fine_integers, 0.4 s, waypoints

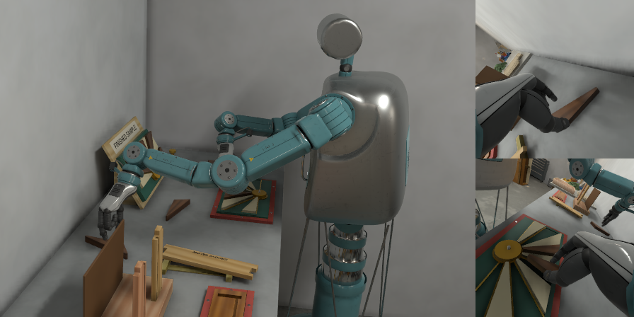R 434 -44 816, -26 -2 -96, -9 100 0, 9, tips 15 30 124, 15 63 125, 7 45 63. L 603 474 818, 0 0 -100, -6 -100 0, 28, tips 15 -17 124, 15 -77 125, 6 -43 74. Base. Camera -125 1620 1529, 29 -90 -34, -94 -33 7
43354,-4358,81636,1240,-28725,160,899,1512,2983,12401,1549,6269,12544,687,4496,6259,60296,47413,81797,-31387,969,-30,2842,1493,-1656,12448,1508,-7668,12545,621,-4327,7398,0,0,0

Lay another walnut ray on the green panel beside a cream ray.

43199,-4456,80427,999,-29092,127,0,1584,3957,12181,1708,5323,12286,682,4447,6333,60450,47607,79302,-31373,1004,-41,2816,1506,-1630,12449,1510,-7673,12543,621,-4333,7383,3,3,1
